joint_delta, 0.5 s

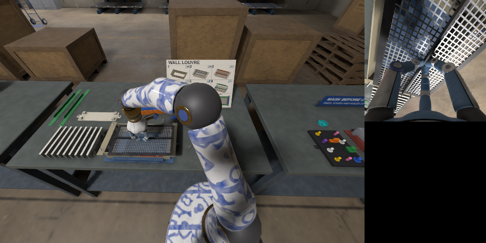R joints -32 32 18 90 -10 59 -127, 415 354 967, 0 1 -100, -100 2 0, 0, tips 0 -12 146, 6 3 146, -4 2 146. Torso joints 524. Base. Head 0 49. Camera 18 151 1546, 66 0 -75, 0 -100 0

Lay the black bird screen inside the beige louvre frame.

R469595484363472566516524t500521487i474486478m527484476 B500500500
